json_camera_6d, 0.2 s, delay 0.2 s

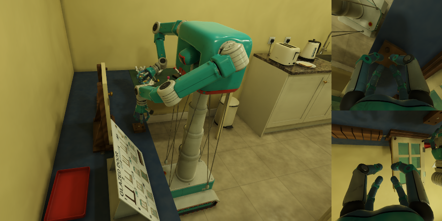R -184 -215 1394, -76 61 -22, 16 -15 -97, 30, tips 0 -22 123, 22 0 123, 0 22 123, -22 0 123. L -153 63 1252, -7 84 55, 3 55 -84, 23, tips 0 18 123, 18 0 123, 0 -18 123, -18 0 123. Base. Camera 1585, 7 -83 -55
{"right": {"position": [-0.184, -0.215, 1.394], "rotation": [0.633, 0.774, -0.017, 0.162, -0.154, -0.975], "gripper": 0.030, "thumb": [0.000, -0.022, 0.123], "index": [0.022, 0.000, 0.123], "middle": [0.000, 0.022, 0.123], "ring": [-0.022, 0.000, 0.123]}, "left": {"position": [-0.153, 0.063, 1.252], "rotation": [0.997, 0.042, 0.060, 0.027, 0.549, -0.836], "gripper": 0.023, "thumb": [0.000, 0.018, 0.123], "index": [0.018, 0.000, 0.123], "middle": [0.000, -0.018, 0.123], "ring": [-0.018, 0.000, 0.123]}, "base": [0.000, 0.000, 0.000]}

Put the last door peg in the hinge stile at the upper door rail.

{"right": {"position": [-0.183, -0.215, 1.394], "rotation": [0.633, 0.774, -0.017, 0.162, -0.154, -0.975], "gripper": 0.031, "thumb": [0.000, -0.022, 0.123], "index": [0.022, 0.000, 0.123], "middle": [0.000, 0.022, 0.123], "ring": [-0.022, 0.000, 0.123]}, "left": {"position": [-0.148, 0.083, 1.255], "rotation": [0.997, 0.042, 0.061, 0.028, 0.549, -0.836], "gripper": 0.023, "thumb": [0.000, 0.018, 0.123], "index": [0.018, 0.000, 0.123], "middle": [0.000, -0.018, 0.123], "ring": [-0.018, 0.000, 0.123]}, "base": [0.000, 0.000, 0.000]}
